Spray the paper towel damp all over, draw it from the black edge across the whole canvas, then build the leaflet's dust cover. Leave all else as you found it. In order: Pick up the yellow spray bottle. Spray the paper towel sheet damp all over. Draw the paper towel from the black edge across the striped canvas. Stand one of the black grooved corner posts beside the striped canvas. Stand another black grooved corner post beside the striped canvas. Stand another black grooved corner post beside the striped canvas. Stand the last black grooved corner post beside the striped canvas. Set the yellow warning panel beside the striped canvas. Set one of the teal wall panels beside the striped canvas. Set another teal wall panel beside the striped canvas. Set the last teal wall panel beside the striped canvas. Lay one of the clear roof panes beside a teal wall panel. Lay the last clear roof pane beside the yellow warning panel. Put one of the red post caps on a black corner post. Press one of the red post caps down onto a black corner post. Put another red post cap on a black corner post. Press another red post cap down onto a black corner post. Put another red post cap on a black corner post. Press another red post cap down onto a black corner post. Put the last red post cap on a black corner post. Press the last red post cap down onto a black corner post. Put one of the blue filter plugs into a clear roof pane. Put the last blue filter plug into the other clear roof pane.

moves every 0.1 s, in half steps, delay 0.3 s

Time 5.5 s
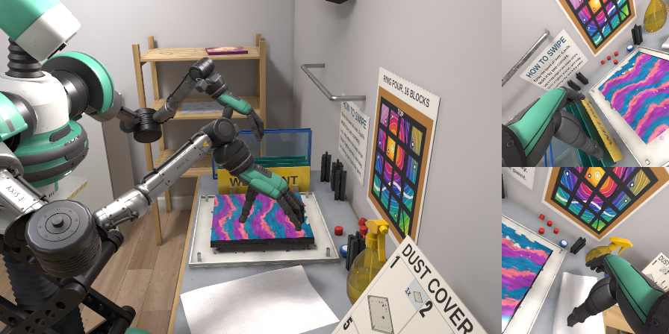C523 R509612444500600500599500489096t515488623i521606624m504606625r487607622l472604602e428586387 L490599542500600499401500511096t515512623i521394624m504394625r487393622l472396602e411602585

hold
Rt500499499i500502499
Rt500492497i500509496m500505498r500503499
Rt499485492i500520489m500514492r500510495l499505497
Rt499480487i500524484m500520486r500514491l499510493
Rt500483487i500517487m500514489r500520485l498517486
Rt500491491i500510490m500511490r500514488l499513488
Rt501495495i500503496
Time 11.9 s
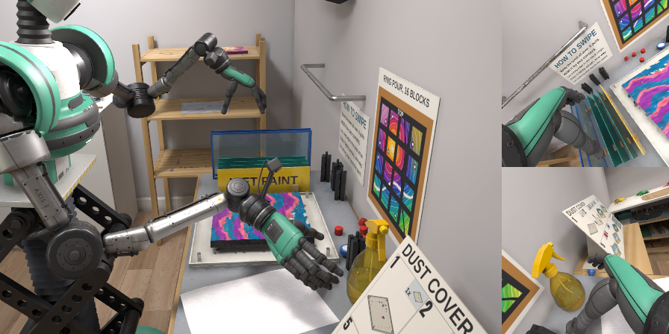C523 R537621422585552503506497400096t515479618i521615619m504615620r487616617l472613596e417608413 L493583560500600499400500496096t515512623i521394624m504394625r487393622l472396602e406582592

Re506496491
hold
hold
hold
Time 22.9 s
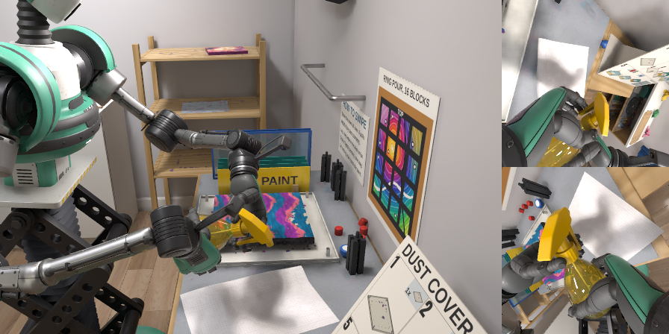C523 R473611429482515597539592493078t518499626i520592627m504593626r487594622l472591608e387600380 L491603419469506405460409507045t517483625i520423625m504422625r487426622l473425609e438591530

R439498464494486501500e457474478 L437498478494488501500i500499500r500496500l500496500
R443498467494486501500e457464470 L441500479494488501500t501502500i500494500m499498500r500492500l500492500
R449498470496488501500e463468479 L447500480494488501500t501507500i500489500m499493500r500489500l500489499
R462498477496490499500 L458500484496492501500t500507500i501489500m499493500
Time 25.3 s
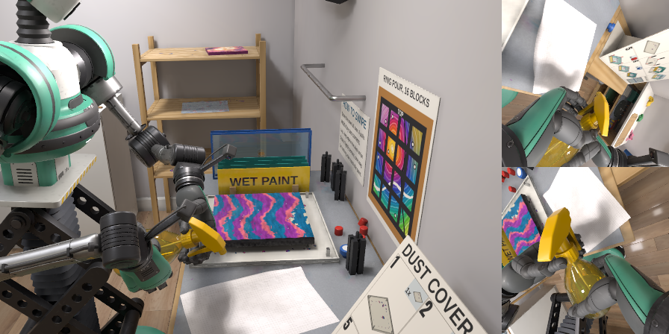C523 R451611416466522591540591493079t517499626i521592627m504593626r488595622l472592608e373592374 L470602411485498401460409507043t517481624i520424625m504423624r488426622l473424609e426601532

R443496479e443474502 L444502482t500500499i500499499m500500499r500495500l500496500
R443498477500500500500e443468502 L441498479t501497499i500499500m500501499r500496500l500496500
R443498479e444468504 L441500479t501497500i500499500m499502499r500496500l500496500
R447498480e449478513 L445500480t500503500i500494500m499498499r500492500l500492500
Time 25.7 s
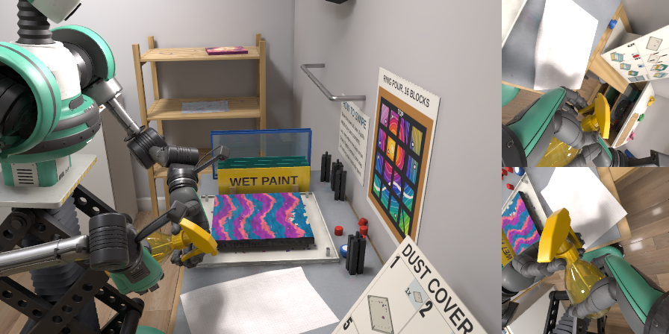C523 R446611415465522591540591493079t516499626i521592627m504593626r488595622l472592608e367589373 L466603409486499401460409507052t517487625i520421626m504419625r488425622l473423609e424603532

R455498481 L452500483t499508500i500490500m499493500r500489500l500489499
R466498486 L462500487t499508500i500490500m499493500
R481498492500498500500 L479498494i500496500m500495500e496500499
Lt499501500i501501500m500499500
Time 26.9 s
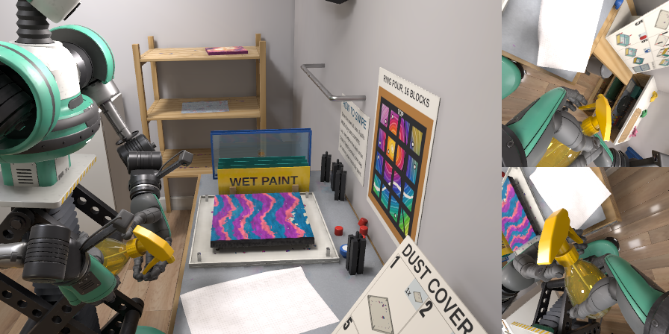C523 R429611408465522591540591493078t514499625i521591627m504593626r488595622l472592608e351582377 L449603403486499401459409506070t515495624i521411625m504409625r488411622l472410609e418606529

Lt501485499i499507500m500506500
Lt502471495i499515498m500509499
Lt502464492i499519497m500511499l500498500
Lt502468492i499518497
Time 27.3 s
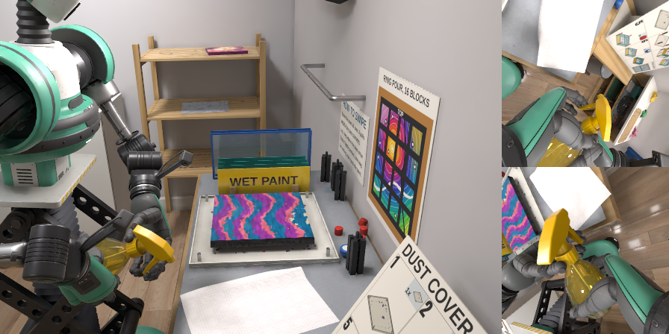C523 R429611408465522591540591493078t514499625i521591627m504593626r488595622l472592608e351582377 L449603403486499401459409506062t515490625i522416626m504410625r487420622l473419609e418606529

Lt501466490i500523496m500511499r500506500l500505500
L504504503t500467490i500524495m501510498r500508500l500508500
Li501524495m501509499
Lt500468490m501505499
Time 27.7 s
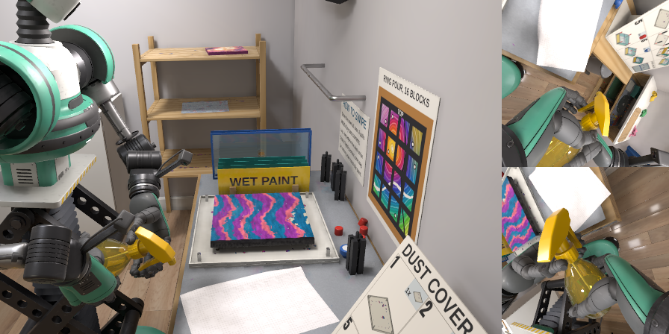C523 R430611408465522591539592493078t517499626i521592627m504593626r487595622l472592608e351582377 L449602403486499401460409507047t517481624i520420625m504418625r487418622l473416609e418606529

Li501521496m500504500
R495496505 L501504506t499479495i500513498m500502500
R489496516504500499500t496535500m501479498r502490501 L497502518504498499500t500496500i500502500m500501500
R482496529508498499500 L489502528509498498500t500501500i500499500m500499500r500499500l500499500
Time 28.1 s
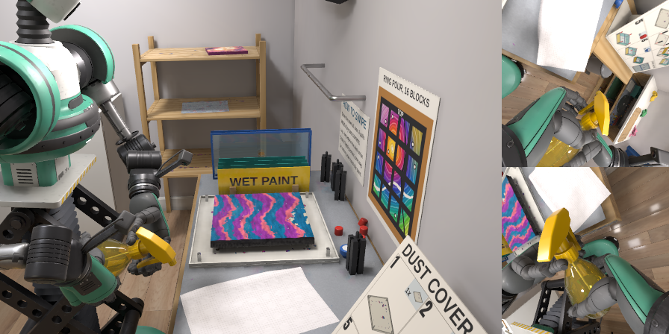C523 R430611408465522591539592493078t517499626i521592627m504593626r487595622l472592608e352582376 L449602403485499401460409507043t517481624i520423625m504423624r487426622l472423609e418606529

R479496535511498498500 L484500534511498498500i500499500m500500499r500497500l500498500
R479496537511498498500 L479496535510498500500t501497499i500500499m500502499r500496500l500497500
R479496535510500500500t497535500r501491501 L479496535510498502500t501496499i500499499m500502499r500496500l500496500
R482496533510500502500 L480498531510498502500t501503500i500495500m500498500r500491500l500490500
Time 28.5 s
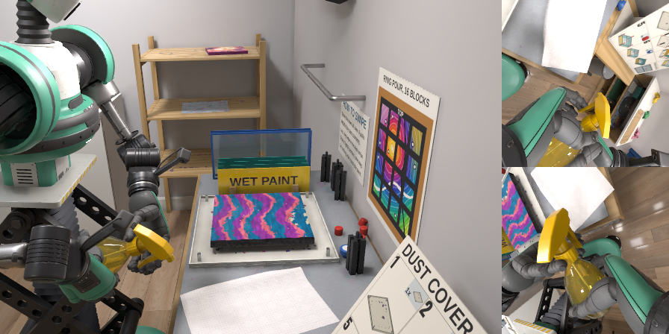C523 R428611411464519591539592496079t516499626i521592627m505593626r488595622l472592608e350582378 L448603406486502401460409503053t516487625i520421625m504418625r487426622l472424609e417607531

R485498528510498502500 L485498528508498499500t501508500i500489500m500493500r500488500l500488499
R490498519506498499500 L488498520506498501500t500508500i501488500m499493500l500491499
R494498509 Li501495500m499495500
Lt499501500i501502500m499498500
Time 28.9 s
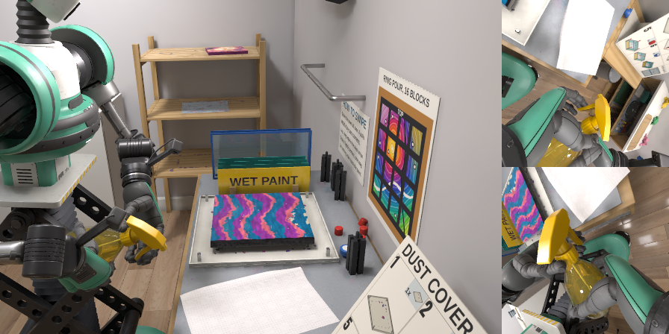C523 R423610419463512592539592504079t514499626i521592627m505594626r488596623l472592608e345583383 L444603414488511401459409495063t515491624i520416625m505412625r487417622l472414609e416608536

R500498500 Lt499499500m500503500l500501500
Rt500535500i499486501m500479497r501491501 Lm500504500
Lt500494500i500505500m500504500r500504500l500507501
Lt500489500i500510500m500508500r500510500l500512501
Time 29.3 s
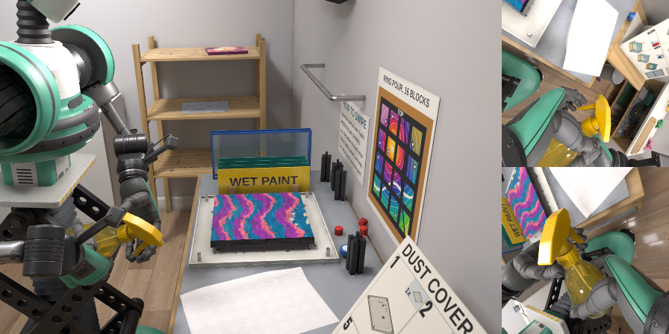C523 R422610421462510592539592506079t514499626i521592627m505594626r488596623l472592608e345583384 L442602416489512401460409493075t516498624i521408625m504406625r487410622l472408608e415608536

Lt500487500i500514500m500512500r500512500l500514501
Lt500499500i500513500m500499500r500512500l500505500
Lt500489500i499503500m500501500r500501500l500497500
Lt501474496i499508499m501504499r500497500
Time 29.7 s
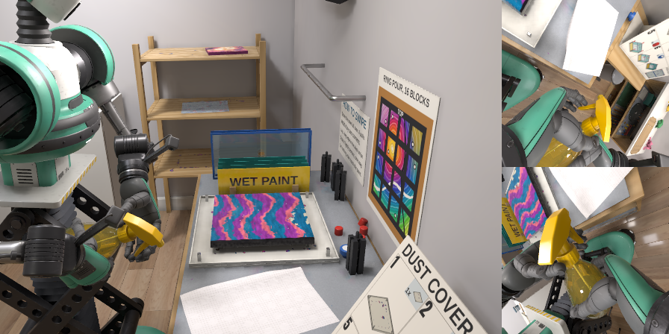C523 R422610421462510592540592506078t514499626i521592627m504594626r488596623l472592608e345583384 L443603416489512401460409493062t515491624i521417625m504411625r487417622l472419609e415608536

Rt501535500r501492501 Lt503461492i499515498m501510499
Li500518498m501511499
L502502502t502466491i500523496m500513498r500502500l500502500
Lt500468490i500525495m500511498r500506500l500506500
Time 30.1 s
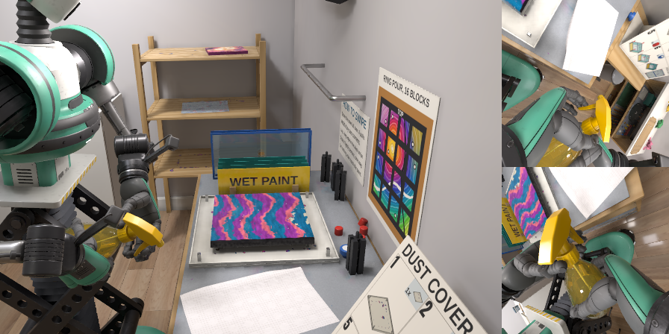C523 R422610421463510592540592506078t514499626i521592627m504594626r488596623l472592608e345583384 L443602416489512401460409493059t515489624i521418625m504412625r487421622l472419609e415608536

Lt500468490i500524495r500506500l500506500
Lt500468490m500505499
Lt499467490
R506496503 L511502506t499480495i500513498m500503500
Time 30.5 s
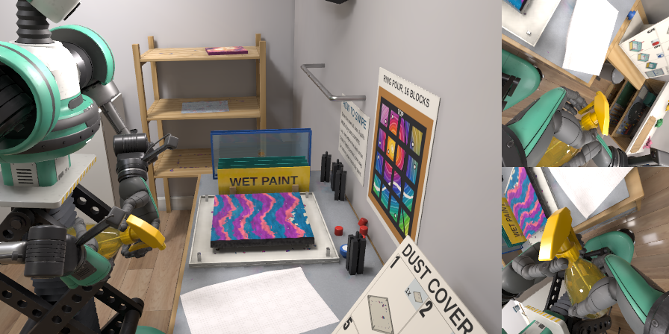C523 R422610421462510592539592506078t517500626i521592627m504594626r488596623l472592608e345583383 L442602416489512401460408494043t517480624i520423625m504422624r487422622l472420609e415608536

R524498511 L530502514t500496500i500502500m500501500r500499500l500499500e518492513
R544498516t496535500i499484502r502493500 L547502519t500501500i500499500m500499500r500498500l500498500
R555498520 L557502523500500498500t501500500i500499500m500500499r500497500l500497500
R559498521 L559498521t501498499i500500499m500502499r500497500l500497500
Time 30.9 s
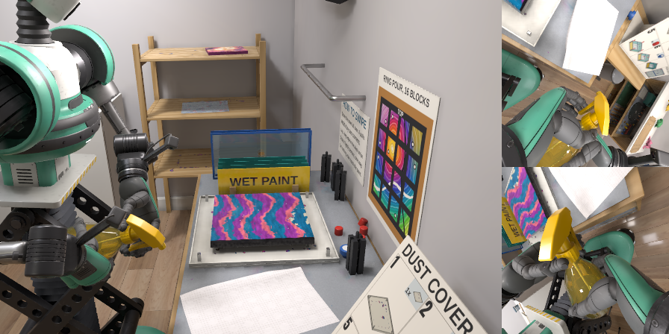C523 R423610422462510592539592506078t517500626i521592627m504594626r488596623l472592608e347584382 L443602416489512401461408493044t517481624i520423625m504422625r487426622l472424609e417607537

R559498521 L557498521t501497499i500499500m500502499r500497500l500497500
R556498518 L553496520t501503500i500495500m500498500r500491500l500492500
R548498517 L547498519t500508500i501489500m500492500r500488500l500488499
R536498513 L536498513t500509500i501489500m499493500
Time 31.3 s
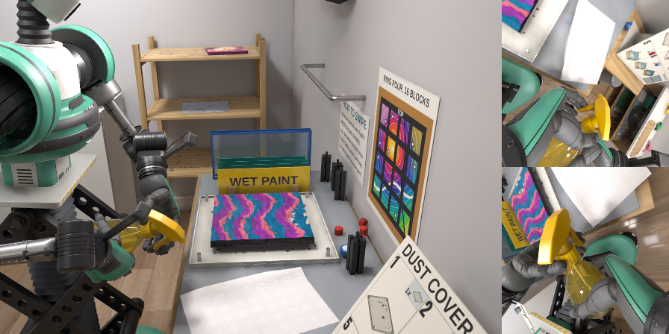C523 R433610425462510592539592506080t514498625i521593627m504593626r488595623l472592608e355587378 L453602420489513401460409493056t516488624i520419625m504416625r487423622l472421609e420605539

R519498506502500500500 L517498507t499506500i501495500m499495500
Lt499501500i500502500m499498500
Lm500502500
Rt501536500m500480498r501492501 Lm500505500
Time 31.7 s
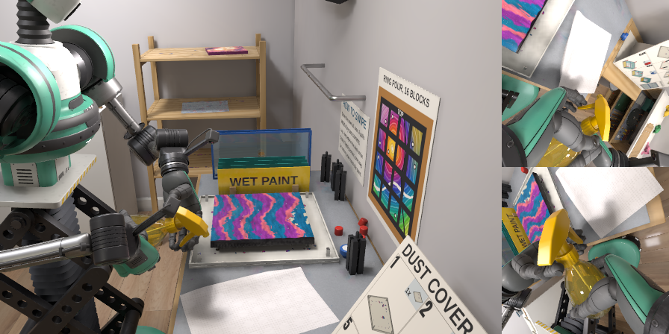C523 R443610429462510592539592506080t513498625i521593627m504593626r488596622l472592608e366589374 L463602423488513401459409493072t516495624i521409625m504408625r487412622l472409609e423603541

R500498502
Lt500497500i500502500m500501500r500501500l500503501
Lt500492500i500508500r500507500l500509501
Lt500487500i500512500r500512500l500513501
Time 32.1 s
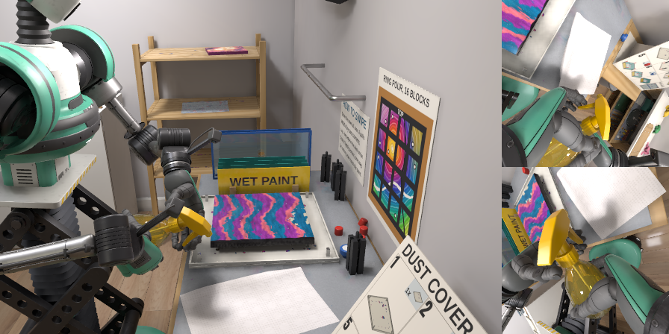C523 R444610429462509592539592507080t513498625i521593627m504593626r488596622l472592608e367590374 L464602424488513401459409493072t515496624i521410625m504408625r487410622l472408608e423603541

Lt500488500i500512500r500512500l500511500
Lt500498500i500501500r500503500l500501500
Rt502535500r500493500 Lt501485498i500508499m500505500r500496500l500494500
Lt502471495i500516499m500509500
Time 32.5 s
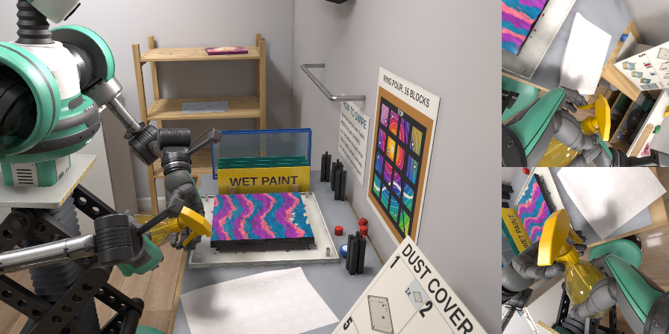C523 R444610429462509592539592507080t513499625i521593627m504593626r488596623l472592608e366590374 L464602424489513401460409493063t515490624i521415625m504408625r487417622l472418610e423603541

Lt502465492i499521498m500511500
Li499520497m501509499
Rt500535500i500481501r501492500 Lt501467490i500525495m501510498r500505500l500505499
Lt501468490i501526495m501509499r500507500l500507499
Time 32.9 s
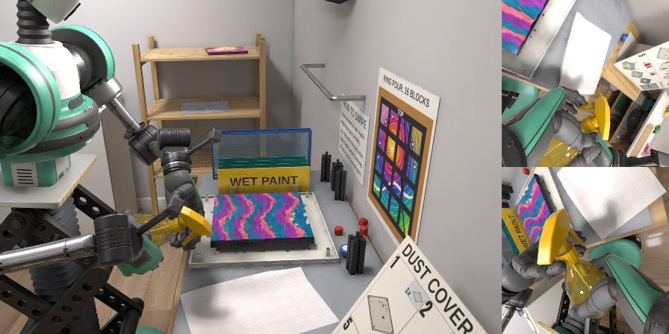C523 R444610429462509592539592507079t515499626i521594627m504593626r487595622l472592608e366590374 L464602424488513401460409493057t516485624i521416625m504410625r487418622l472416610e423603541

Lt500468490r500507500l500506500
Rt498535500i500484502r502491501
R500496502 L504502503t500472491i500520496m500503499l500501500
R514496511498502500500 L521504510t500488498i500508499m500501500r500499500
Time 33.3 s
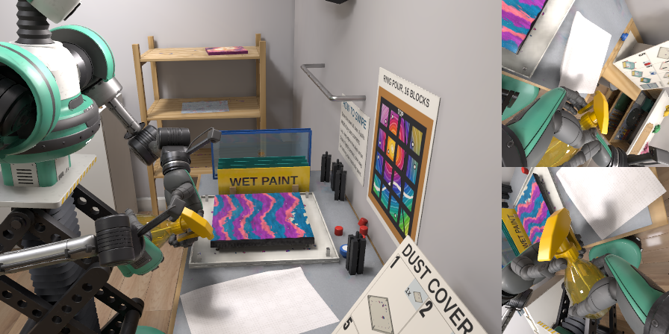C523 R444610429462509592539592507078t518500626i521593627m504593626r487595622l472592608e367590374 L463602423488512401460409493043t517479624i520421625m504420624r487422622l472421609e423603541

R535496521494502499500t497535500i499480501r501493500 L541506520t500501500i500499500m500499500r500498500l500499499e514488515
R549498529 L554506528498500500500i500499500m500499500r500497500l500497500
R555500533494500497500 L557504533494502499500t500498500i500499500m500501500r500497500l500496500
R557500533492502497500t497536500i500485501r501492500 L557500533494502499500t501496500m500502500r500496500l500496500
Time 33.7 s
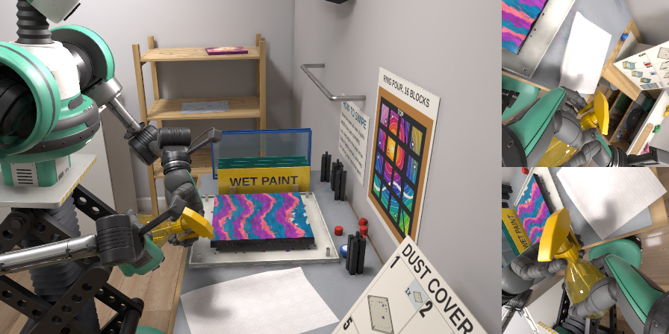C523 R446610430463509592539592506080t517499626i521595627m504593626r488595622l472592608e370590373 L466602424488513401460409493047t517482624i520421625m504419625r487425622l472423609e424602542

R555498531492502499500 L555498533494502499500t501498500i500498500m500500499r500494500l500495500
R550498527494502499500 L548498527t501507500i501491500m499494500r500490500l500490500
R542498524494502499500 L540500524496500499500t501509500i501489500m499493500r500491500l500491499
R528498515 L526500515t500510500m498495500
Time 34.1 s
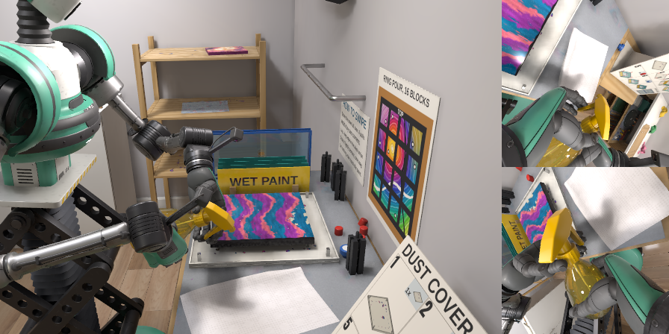C523 R456610436463513592540592503079t516499626i520592627m504593626r487595622l472592608e380591372 L476603430487510401459409496058t516488625i520417625m505414626r487421622l472419609e426601545

Lt499504500i501500500
R500498500 Lt499500500i500504500m500502500
Lm500504500
Lm500505500
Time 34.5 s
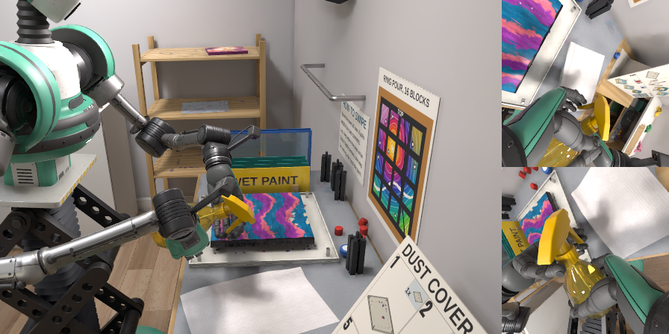C523 R465610441464516592540592499079t514499626i521592627m504593626r487595622l472592608e391592372 L485603435487507401459409499076t516497625i521406625m504406625r487411622l473411609e428599546

Li500501500m500503500
R500498500498500500500 Lt500496500i500504500m501500500r500504500l499501500
Lt500491500i500509500r500509500l499507500
Lt500489500i500512500r500511500l499508499
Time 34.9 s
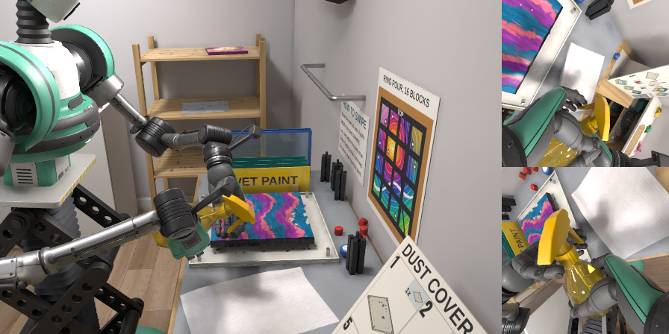C523 R465610441464517592540592499079t514499626i521592627m504593626r487595622l472592608e390592372 L485603435487507401459409499072t515497625i521410625m504408625r487411622l473412610e428599546

Lt500489500i500512500m499500500r500512500
Lt500498500i500501500m499501500r500499500l500496499
Lt501484498i499508499m500505500
Rt501536500r501490501 Lt502471494i499515498m500509499
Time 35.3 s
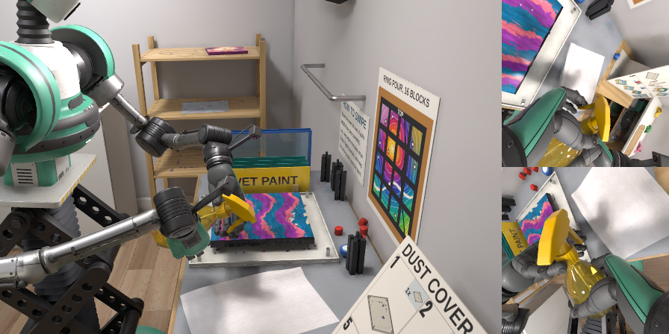C523 R465610441464517592541591499079t514499625i521592627m504593626r487595622l472592608e390592372 L485603435487507401459409499062t515490625i521416626m505408625r487419622l473420610e428599546

Lt502465492i499520497m500510499
L500500502t502469492
Lt501467491i500525496m500511499r500505500l500506500
Li501526495r500507500l500507500
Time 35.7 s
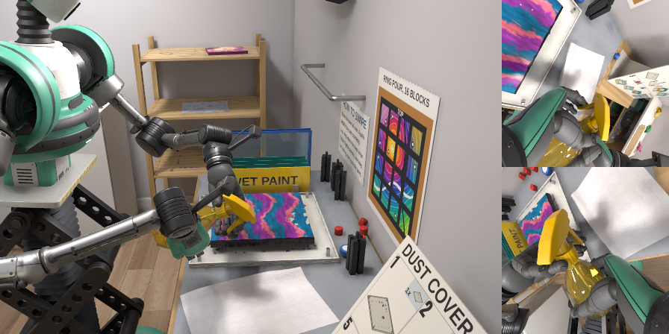C523 R465611440464517592540592498079t515499626i521592627m504593626r487595622l472592608e391592372 L485603435487507401459409499053t516484624i520418625m504413625r487418622l472416609e428599546

Lt500468490i501526495m501508499r500507500l500507500
R498496502t497535500r502492501 Lt500467490i501523495m501504500
L500498500500500500500
hold
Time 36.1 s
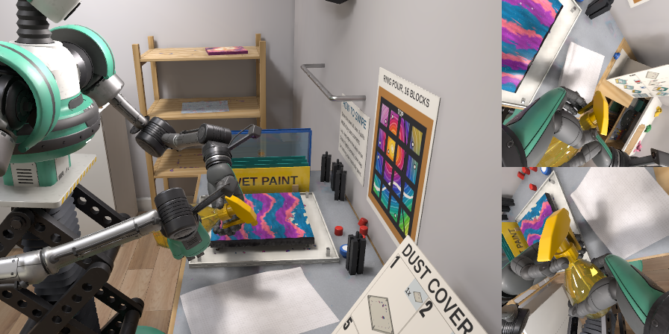C523 R465611440464517592540592498078t517500626i521592627m504594626r487595622l472592608e391592372 L484602435487507401459409499042t517480624i520423625m504422624r487422622l472421609e428599546

hold
Lt499468489
hold
L500500500500500500500
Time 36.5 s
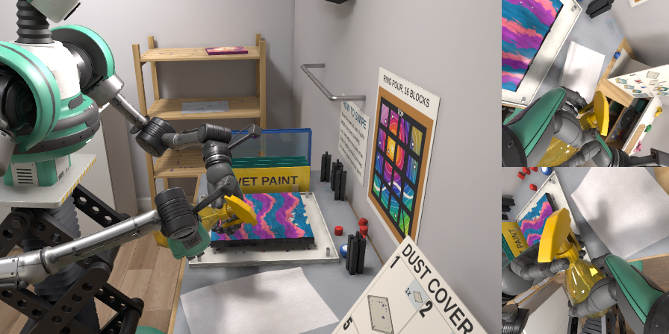C523 R465611440464517592540592498079t517500626i521593627m504594626r488596622l472592608e391592372 L484602434486507401460408499042t517480624i521423625m505422625r487426622l472424609e428599546

Rt496535499
hold
hold
Lt499480495i500514497m500503499
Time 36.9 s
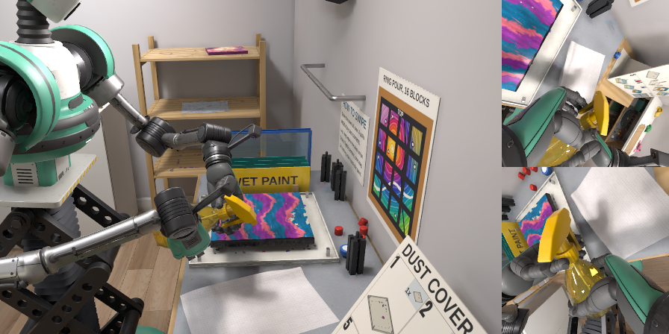C523 R465611440464517592540592498079t516500626i521593627m504594626r488596622l472592608e391592372 L484602434486507401460408499042t517479624i521423625m505422625r487426622l472424609e428599546

Lt500497500i500502500m500501500
Lt500501500i500499500m500499500r500499500l500499500
Li500499500m500499500r500498500l500498500
L498498500t501497500i500499500m500501500r500497500l500497500
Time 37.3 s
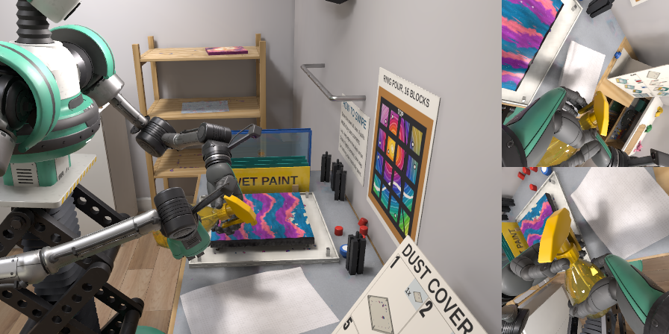C523 R465611440464517592540592498078t516500626i521593627m504594626r488596622l472592608e391592372 L484602434486507401460408499043t517480624i521423625m505422625r487426622l472424609e428599546

Lt501497500m500502500r500497500l500497500
Lt501505500i500496500m499498500r500491500l500493500
Lt501511499i500489499m499492499r500487500l500488499
Lt500514499i500486499m498490499r500487500l500488499
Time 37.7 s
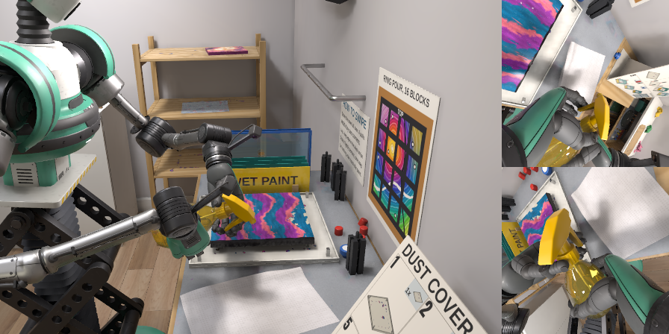C523 R465610441464517592540591498078t514500625i521592627m504594626r488596622l472592608e390592372 L484602434487507401460408499056t516487625i521418626m505414626r487423622l472422609e428599546

Lt499509499i500491499m498493499
Rt500535500i499485501m501479497l500503499 Lt499502500i500499500
Li500504500m500502500l500499500
Rt501535500m501480497l500499501 Li500504501m500505501
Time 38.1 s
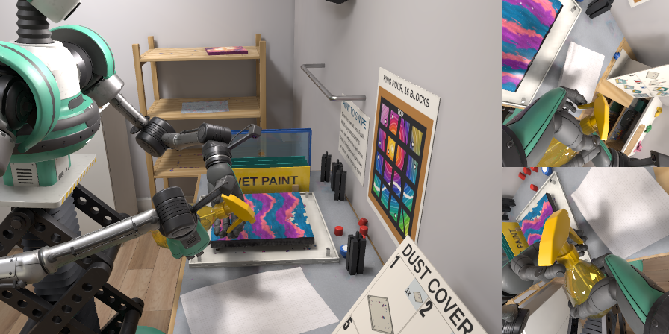C523 R465610441465517592541591498078t513500625i521592627m504594626r488596622l472592608e390592372 L484602434487507401460409499075t516496624i521407625m504405625r487411622l472410609e428599546

Lm501506501
hold
Li500501500m500503500
Lm500503500
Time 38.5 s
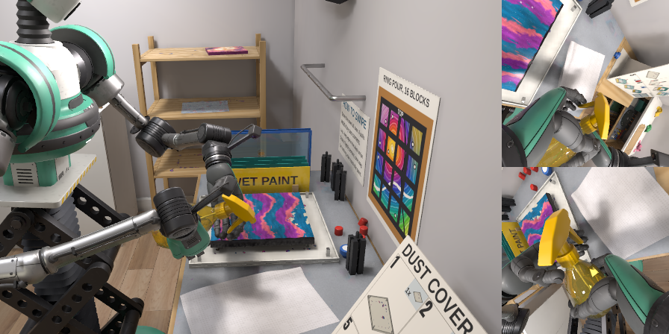C523 R465610441464517592540591499078t513499625i521592627m505594626r488596622l472593608e390592372 L484602434486507401460408499077t515498624i521408625m504405625r487408622l472407608e428599546

Rt502536500m500479497l500503499 Lm500503500
Lm500503500
Rm500480497l500499500 L498496502498500498500m500504500
hold
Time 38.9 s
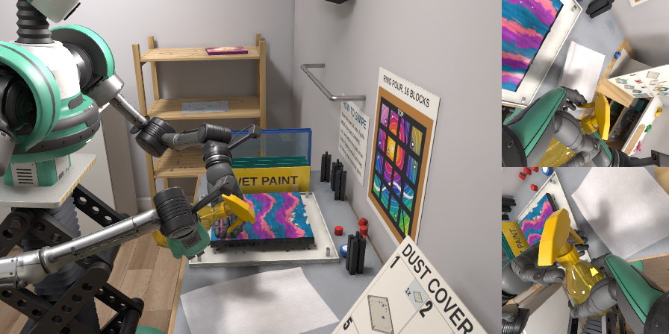C523 R465610441464517592541591499078t513499625i521592627m505593626r488596622l472592608e390592372 L484602434486507401460408499075t515498624i521409626m504407625r487408622l472407608e428599546

hold
L500498500
Lm500505499
L500498502
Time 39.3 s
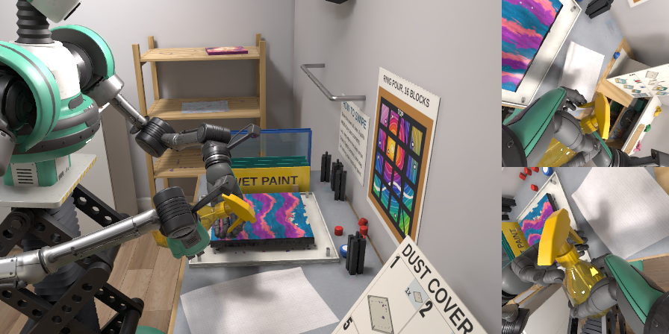C523 R465610441464518592541591498078t514499625i521591627m504593626r488596622l472591608e390592372 L484602435487507401459409499075t515498624i521409626m504407625r487408622l472407608e428599546

L504498525m500505500
L510500557m501506500
Rt503536500m500480498r500491501l500503499 L516498576505508497500
R502498502r500492501l501500500 L520494581512518492500m500501500
